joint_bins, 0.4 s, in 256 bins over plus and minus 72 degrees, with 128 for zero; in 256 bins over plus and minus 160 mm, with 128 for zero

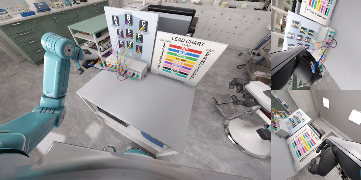R joints -4 26 37 141 56 -68 -16, 418 -357 286, 59 3 -81, 77 27 58, 13, tips 18 27 107, 18 67 107, 7 43 74. L joints 38 28 -5 119 24 -101 -21, 522 332 268, 22 41 -88, -89 46 -1, 2, tips 18 -34 106, 18 -57 108, 7 -46 62. Torso joints 348. Base. Head 9 52. Camera 129 11 597, 61 9 -79, 15 -99 0

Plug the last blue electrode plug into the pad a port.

128 128 128 128 128 128 128 35 128 128 128 128 128 128 128 128 128 130 128 129 126 132 128 125 0 127 133 131 127 124 131 128 128 128 128 128 128 128 128 128
